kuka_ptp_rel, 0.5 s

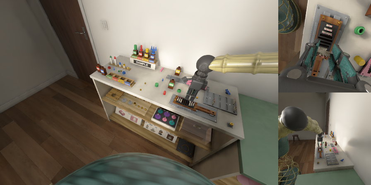R joints 128 48 46 119 -75 -68 -13, 645 -235 91, 1 -1 -100, 94 -33 2, 35. Torso joints 592. Base. Head 10 45. Camera 130 14 593, 69 12 -71, 17 -99 0

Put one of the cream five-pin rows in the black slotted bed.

PTP_REL {A1 -2.33, A2 -0.70, A3 -0.86, A4 0.11, A5 -2.20, A6 2.39, A7 1.21}
GRIP(25.8)
